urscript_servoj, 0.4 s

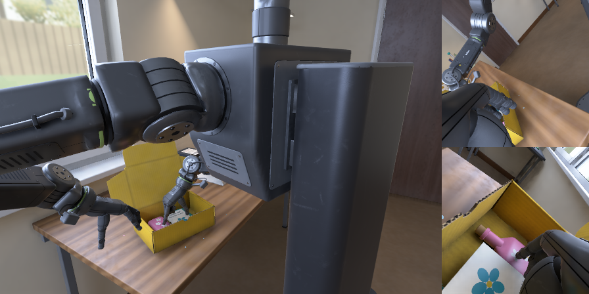R joints 33 19 -54 75 -114 59 126, 471 -12 37, 0 -1 -100, 7 100 -1, 58, tips 13 -11 103, 13 83 106, 5 36 62, -8 33 54, -18 33 49. L joints 50 83 -85 125 111 -40 -72, 307 228 169, 0 -11 -99, -1 99 -11, 80, tips 12 7 104, 18 -85 105, 3 -86 105, -11 -86 102, -23 -82 89. Torso joints 809. Base. Camera -259 385 552, 73 -62 -29, -65 -76 -1
servoj([0.5824, 0.3290, -0.9506, 1.3071, -1.9810, 1.0318, 2.1967]) # right
rq_move(72) # right
set_thumb([0.013, -0.011, 0.103]) # right
set_index([0.013, 0.083, 0.106]) # right
set_middle([0.005, 0.036, 0.062]) # right
set_ring([-0.008, 0.033, 0.054]) # right
set_little([-0.018, 0.033, 0.049]) # right
servoj([0.8783, 1.4562, -1.4862, 2.1755, 1.9375, -0.7039, -1.2651]) # left
rq_move(2) # left
set_thumb([0.012, 0.007, 0.104]) # left
set_index([0.018, -0.085, 0.105]) # left
set_middle([0.003, -0.086, 0.105]) # left
set_ring([-0.011, -0.086, 0.102]) # left
set_little([-0.023, -0.082, 0.089]) # left
set_torso([0.809])
set_base([0.000, 0.000, 0.0000])

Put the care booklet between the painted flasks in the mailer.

servoj([0.5890, 0.3493, -0.9445, 1.3603, -1.9816, 1.0571, 2.2323]) # right
rq_move(88) # right
set_thumb([0.013, -0.005, 0.104]) # right
set_index([0.012, 0.087, 0.104]) # right
set_ring([-0.008, 0.034, 0.056]) # right
servoj([0.8791, 1.4550, -1.4854, 2.1746, 1.9375, -0.7050, -1.2639]) # left
set_index([0.018, -0.086, 0.105]) # left
set_middle([0.004, -0.086, 0.106]) # left
set_ring([-0.010, -0.086, 0.102]) # left
set_little([-0.023, -0.084, 0.088]) # left
